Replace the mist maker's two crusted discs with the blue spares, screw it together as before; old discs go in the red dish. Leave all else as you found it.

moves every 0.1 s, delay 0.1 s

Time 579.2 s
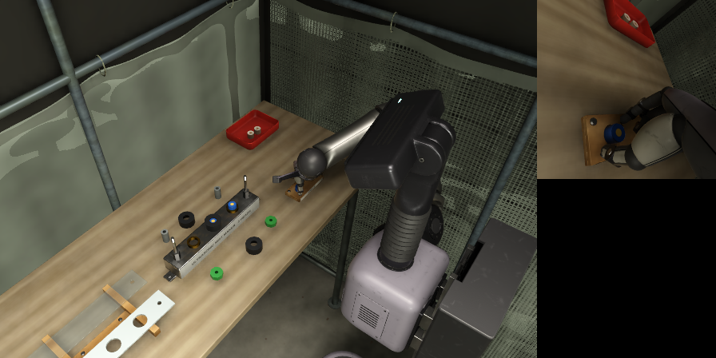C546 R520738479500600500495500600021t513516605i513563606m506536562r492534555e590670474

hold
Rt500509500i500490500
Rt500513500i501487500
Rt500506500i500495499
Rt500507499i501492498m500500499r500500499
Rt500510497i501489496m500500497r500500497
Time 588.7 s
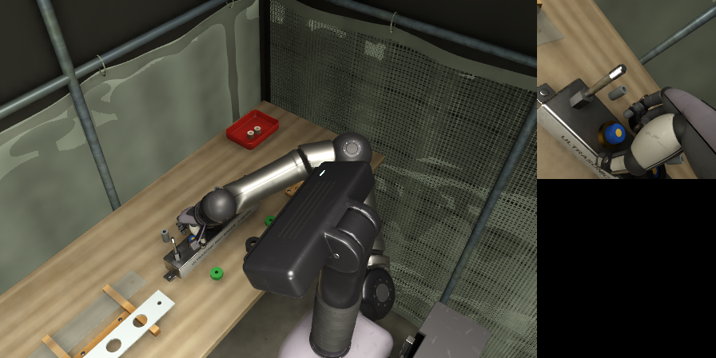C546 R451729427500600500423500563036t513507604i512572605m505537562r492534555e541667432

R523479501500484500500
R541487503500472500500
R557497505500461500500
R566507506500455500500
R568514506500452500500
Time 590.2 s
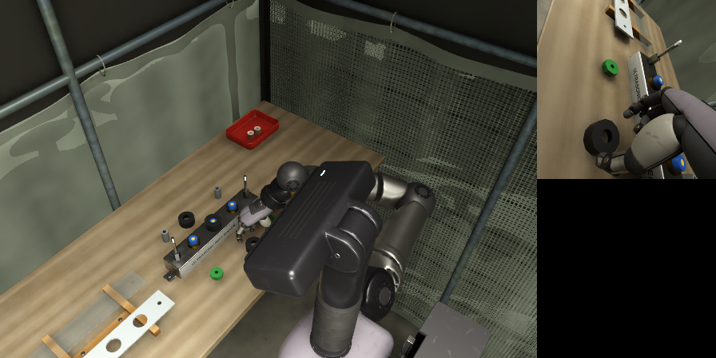C546 R488734430500600500403500478036t513507604i513572605m505537562r492534555e582704431

hold
hold
R499508499500502500500
R499517499500503500500
R499521499
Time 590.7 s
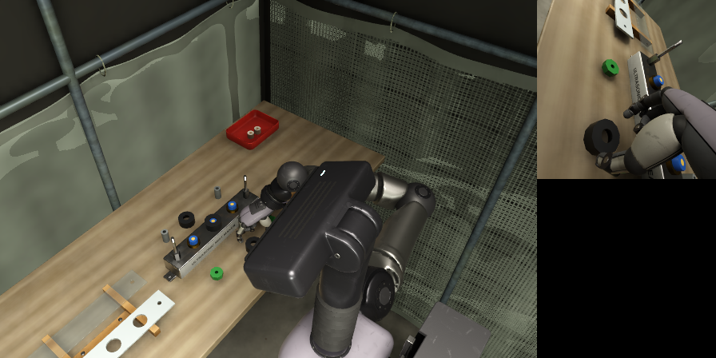C546 R488734430500600500402500478036t513507604i513572605m505537562r492534555e583705431

R500518499
R500512499
hold
hold
hold
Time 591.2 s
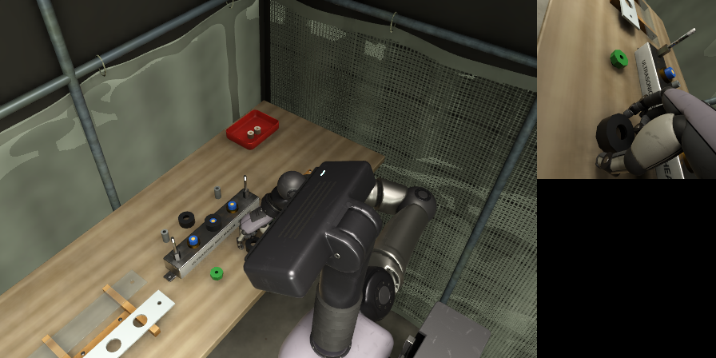C546 R488741430500600500402500480036t513507604i513572605m505537562r492534555e584707430

hold
Rt500509500i500491500
Rt500513500i500488500
Rt500512500i500488500
Rt500504500i500494500
Rt500504499i501493499m500500499
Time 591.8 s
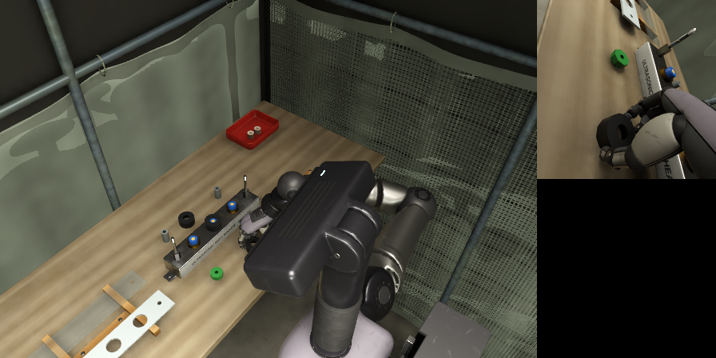C546 R488741430500600500402500480025t513514605i512565606m505537562r492534555e584707430

Rt501511498i502487497m500500497r500500498
Rt501517497i502483496
Rm500500497r500500498
R499493500500497500500t502519496i502483496m500500497r500500498
R498482501500490500500r500500498
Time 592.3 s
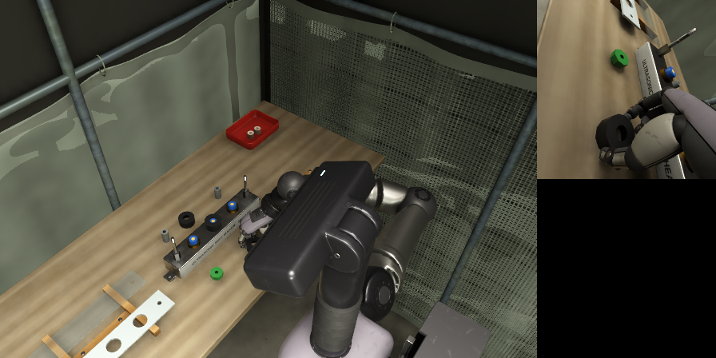C546 R488741430500600500402500480024t513513604i513563605m505537559r492534553e584707430

R496472506500476499500t501519496m500500497r500500498
R491464514500458499500
R486463523500443499500t501518496m500500498r500500498e451441517
R480464531500434500500m500500498r500500498e431441517
R476469534499431501500
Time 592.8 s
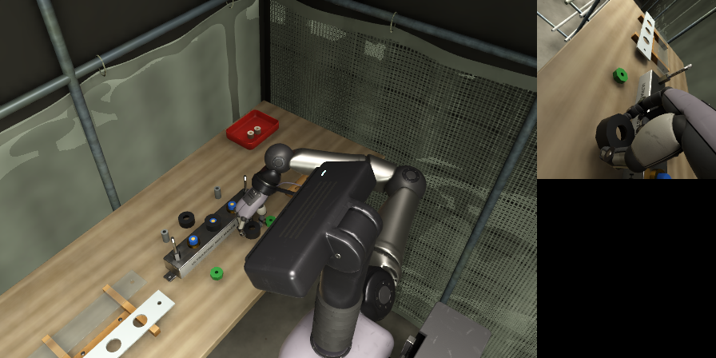C546 R486729436502600501423502437024t513514604i513563605m505537555r492534550e575694434

R473473536498430502500t501518497m500501498r500501498
R472480536498433502500
R474487534499438502500
R480496527499451501500
R488503517500468500500r499501499
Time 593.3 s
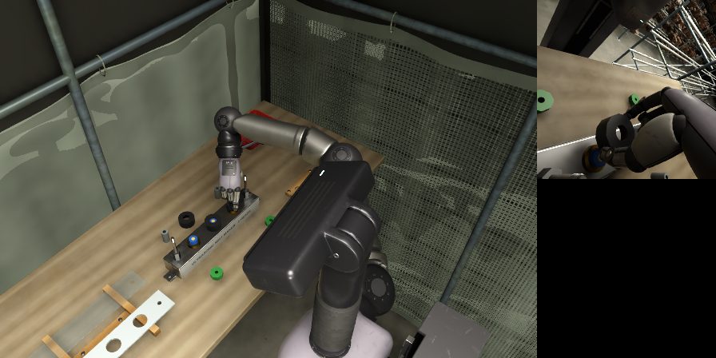C546 R476721451500600500505500400025t513514604i513563605m505538553r492535548e539679438

R495506509500484500500
R499504504
R500501501501498500500
hold
R500499499
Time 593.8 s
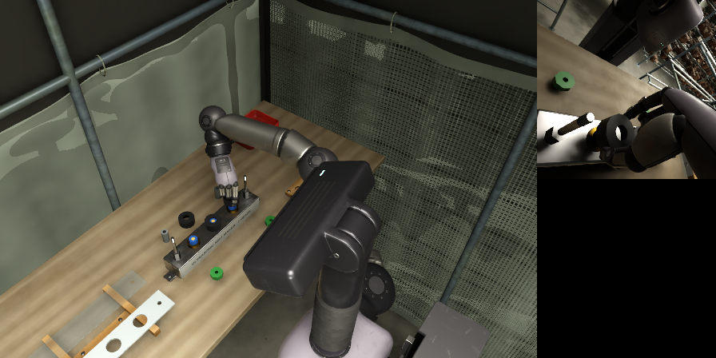C546 R474722454500600499526499403025t513514604i513563605m505538553r491536547e526681436

hold
hold
hold
Rt502519496
R501499499
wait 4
R500501499
R500503499
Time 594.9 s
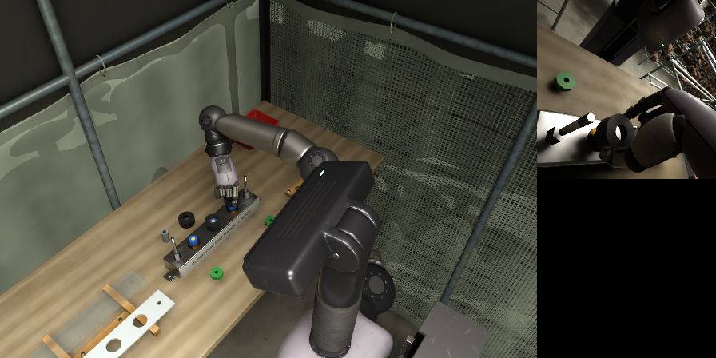C546 R474722455500600500526500403024t513514604i513563605m505538553r491536547e526681436

R500505498
R500505498
R500505498
R500505499
R500505499
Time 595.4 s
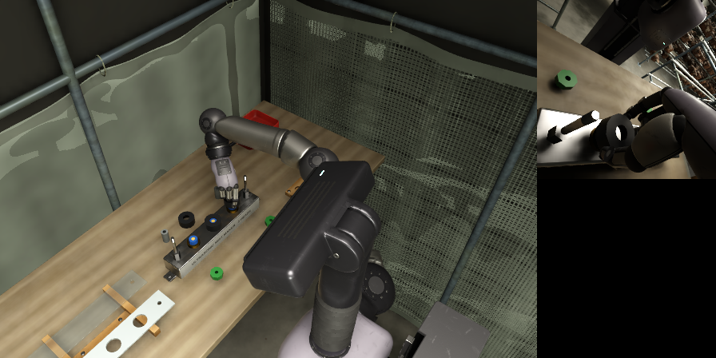C546 R474724454500600500526500403024t513514604i513563605m505538553r491536547e526682437

R500506499
R500506498
R500506498
R500505498
R500504499
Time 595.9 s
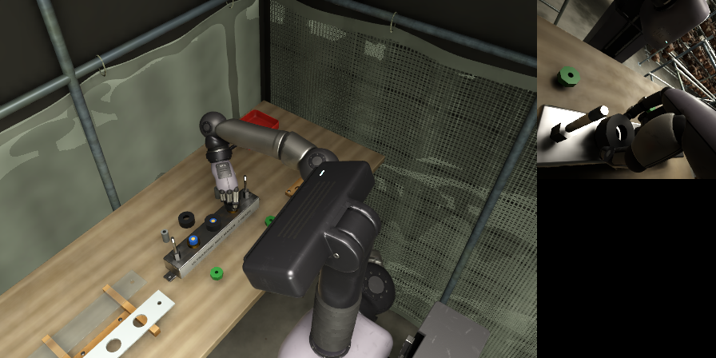C546 R474727454500600500526500403024t513514604i513563605m505538553r491536547e527682437

R500504499
R500504499
hold
hold
hold
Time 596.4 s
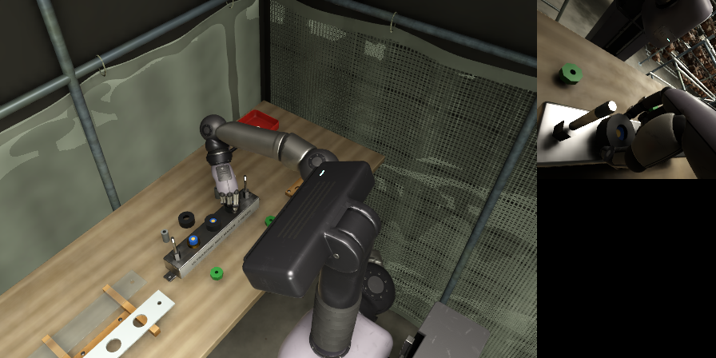C546 R474729454500600500526500403024t513514604i513563605m505538553r491536547e527683437

R500500499500501500500t503520496i502481496
R500500499500506500500t503521495i502480495
R500500499500524500500
R500500499500544500500
R500500499500560500500e553501508
R500500500500567500500
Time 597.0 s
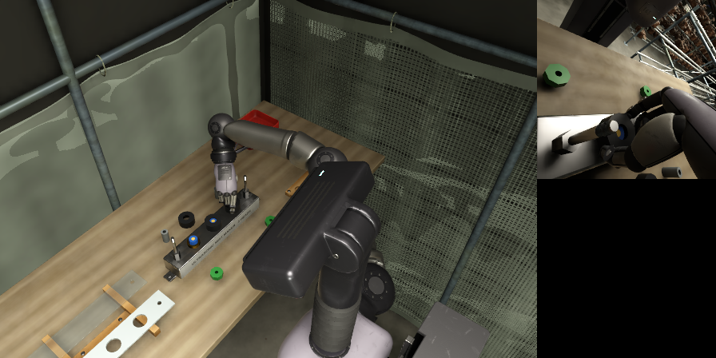C546 R474729454500600501497501400024t514514604i513564605m505538553r491536547e531683438

R500500500500570501500
R500500500499570501500
R500500500499570501500
R500500500499570501500t501519496
R500500500500568501500e545502488
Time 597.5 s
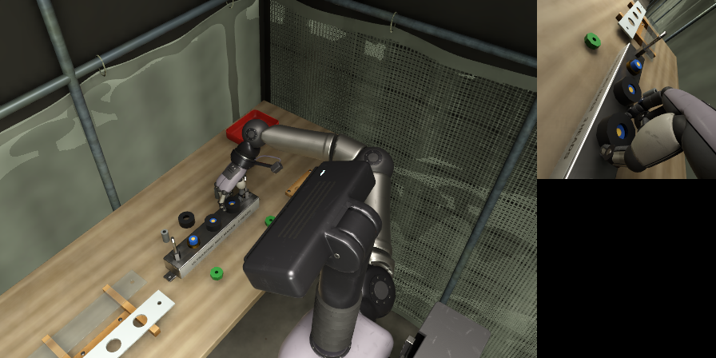C546 R474729455501600500415501447023t514515604i513565605m505538553r491536547e556683438

R500500499500566502500
R500500500500564502500
R500500500500563501500e509479488
R500500500500564501500e497481493
R500500500501565500500e485480497
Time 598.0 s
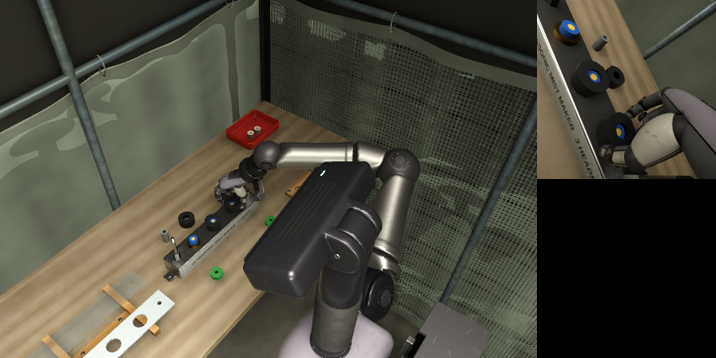C546 R474729455501600499407501536024t514515604i513565605m505538553r491536547e569680433

R500500500501567501500
R501500500502568500500
R501500500502570500500e446461489
R501500500502570500500
R501500500501570500500
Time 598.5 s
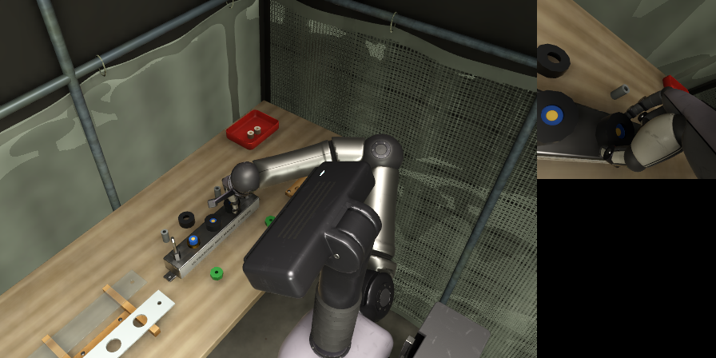C546 R474729455500600499475501597024t514515604i513564605m505538553r491536547e557667430

R501500500501570500500
R501500499501570499500
R501500499501570499500
R501500498500570499500
R501500498500570499500e450507488
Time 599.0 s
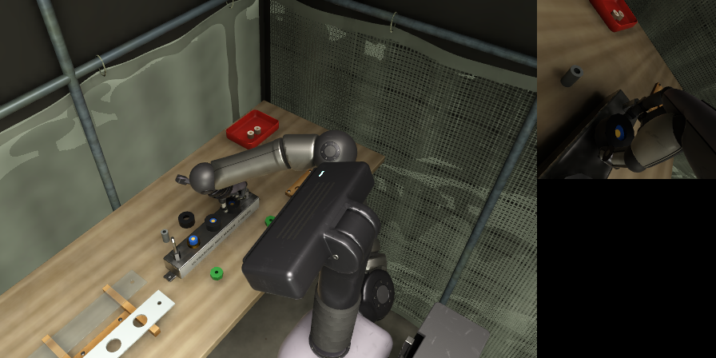C546 R474729455500600500567500574025t514513605i513562605m505538553r491536547e531660425

R501500498500570499500e450506482
R501500498500570499500e451506478
R500499498500558500500e460507480
R499499499501536501500t500523495i502483496
hold
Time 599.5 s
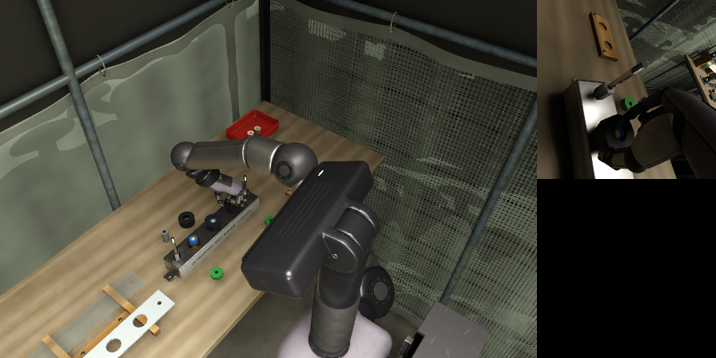C546 R475729454501600500600499491025t513512604i513561605m505538553r491536547e512662418

hold
R500499499500502500500
hold
hold
R500499499500499500500t503517497i501486497
R500499499500494500500t501506499i500495499e496496493
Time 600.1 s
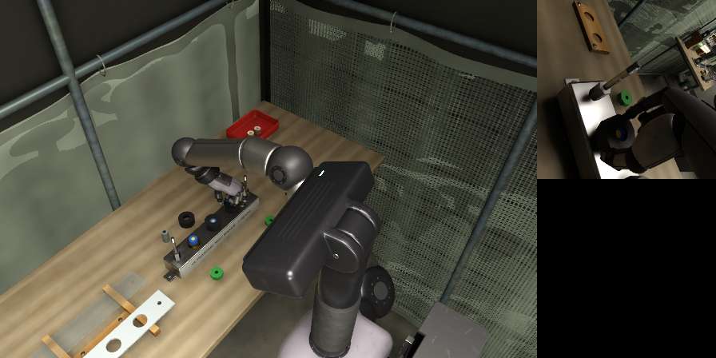C546 R474729455500600500598500482025t511513604i514562605m505538553r491536547e509663417

R500498499500475500500t500499500i500501500
R500498499500454500500t500498500i500502500
R500498499500438500500t500497500i501503500
R500498499500430500500t500496500i501504500e530468484
R500499498500428500500t500494500i500507500m500499504r500499504e542471493
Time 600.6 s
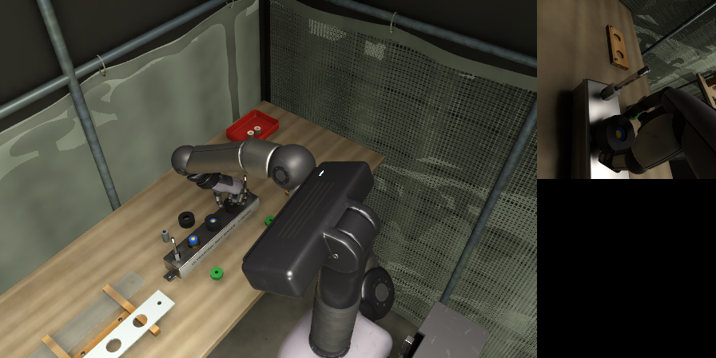C546 R474729455500600500597500523029t512510604i513565605m505538553r491536547e511657412

R500499498500427500500t500496500m500500505e551477501
R499499498500427500500t501498500m500500505r500499504
R499499498500427500500t501500500i499501500m500500505r500499504e561490509
R499499498500427500500m500499504r501499504
R499499497500428501500t500501500m500499503e569509521
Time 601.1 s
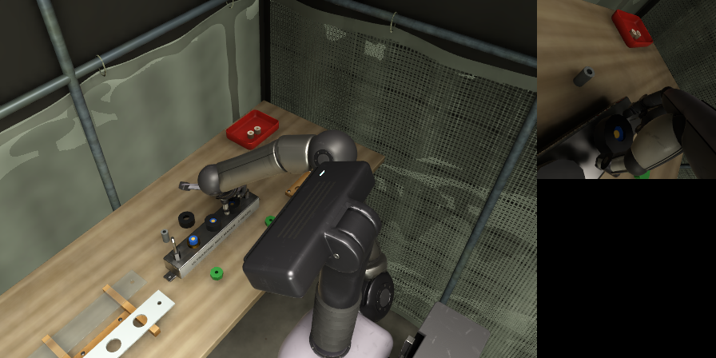C546 R475729455500600499530500595037t513506604i513572605m505537559r491535552e530648411

R500499498500428501500m500500502r500500502
R499499498501428501500r500500501e569534532
R499500498501430501500e566555540
R498500499501433501500e558577546
R499500500501435501500e543584542
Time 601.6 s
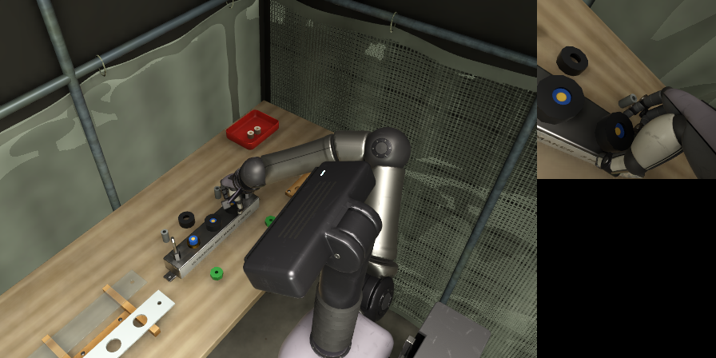C546 R474729454500600499435501576036t513506604i513572605m505537562r492534555e558657422

R501500501501436500500
R502499501501436500500
R501499500501434501500
R500499499500431501500
R499499499500429502500
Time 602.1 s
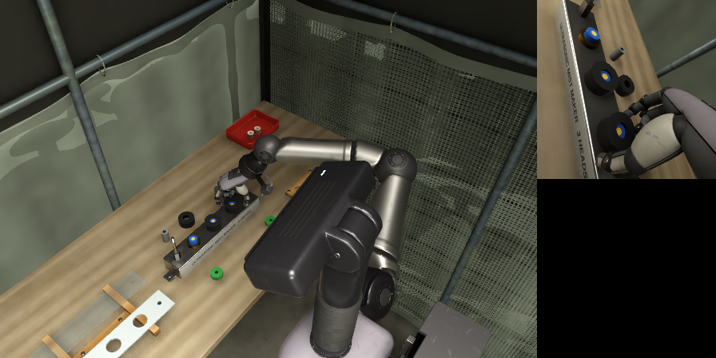C546 R475729455502600500400502495036t513506604i513572605m505537562r492534555e567681434

R498498499499427502500
R498498498499426502500
R498499498499426501500
R499499498499427501500e432505501
R499499498499436501500
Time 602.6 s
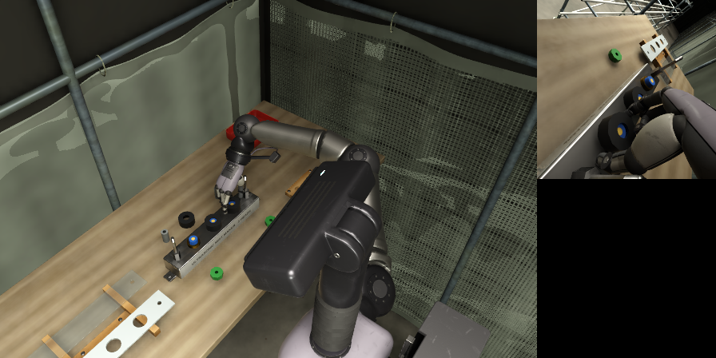C546 R475729455501600501452501412036t513506604i513572605m505537562r492534555e546681439

R500499498499457500500
hold
R501499498500492500500
hold
hold
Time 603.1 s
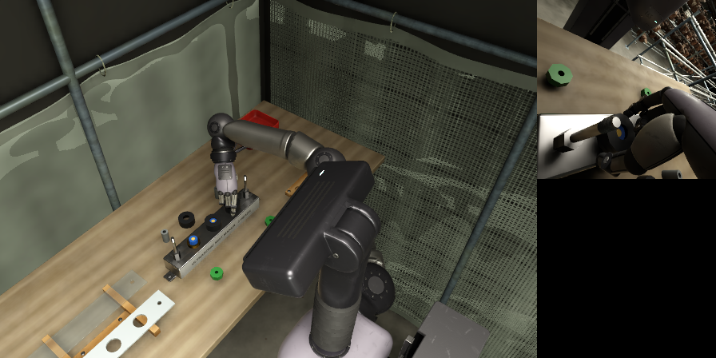C546 R474729455500600500508500400036t513506604i513572605m505537562r492534555e531683438

R500499499500501500500t500503500i500498500
R500499499501506500500t500511500i500489500
R500499499501525500500t500512500i500488500
R500499499501547500500t500511500i500488500
R501499499500563500500t500501500i500497500
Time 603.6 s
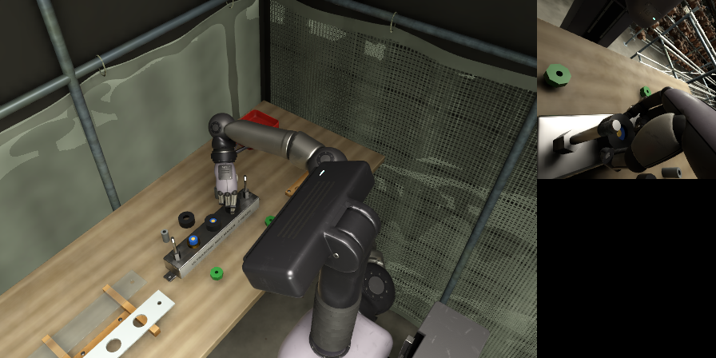C546 R474729455500600500501500400025t512513604i513565606m505537562r492534555e533683438

R501499499499570500500t501508499i501489498m500500498r500500499
R500500499499572501500t502515497i502481496m500500497r500500497e566503496
R500500499499573501500t503518496i503478494
R500499500500572501500t503519496i503476494m500500497
R500499500500570501500i502477494r500500498e544499487
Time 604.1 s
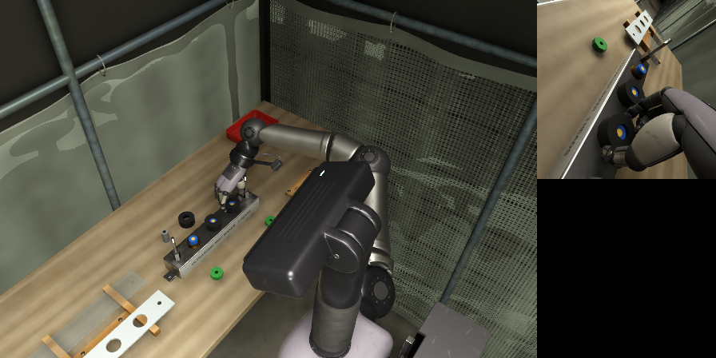C546 R474729454501600501420501441023t512516604i513565606m505537560r492534553e557682438

R499499499500567502500m500500497r500500498
R499499499500564502500r500500498
R500499499501562502500e503466483
R500499500501561501500m500500498r500500498e491462484
R500499500501562501500e479463487
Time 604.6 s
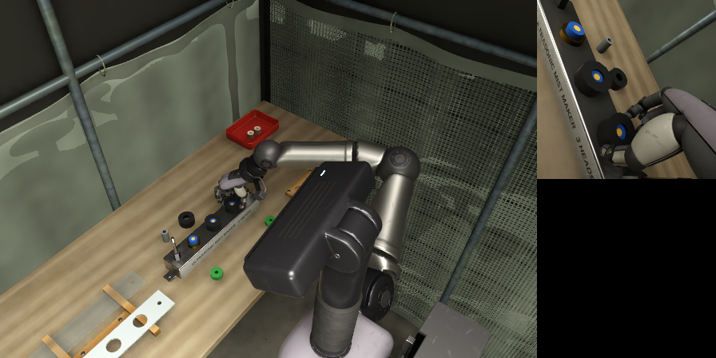C546 R474729454501600499405501531023t513516605i513565605m505537556r492534550e568676432

R500499500501566500500
R501499500501569500500t501518496m500500498r500501498e450459484
R501499500501572500500
R501499500502573500500
R501499500502574500500t499519495m500501499r500501499e431480483
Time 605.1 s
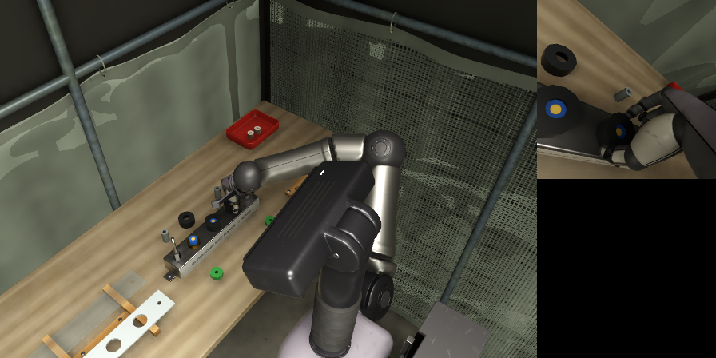C546 R474729454500600498467502594023t514515605i513565605m505537554r492535548e554660426

R501499499501574499500
R500499499501573499500
R500499498501573499500
R500499498501573499500i502482495
R501499497500573499500
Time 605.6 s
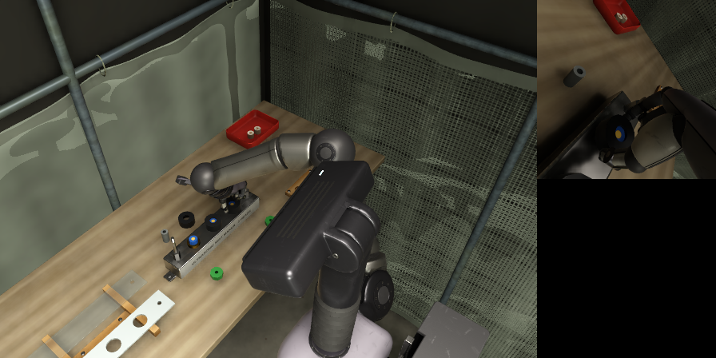C546 R474729455500600500565501576025t512512604i513562605m505538553r492536547e527655420

R501499497500573499500e453519490
R500499497500568499500e456517486
R499499498500547500500
R499498498500525500500t504523496
hold
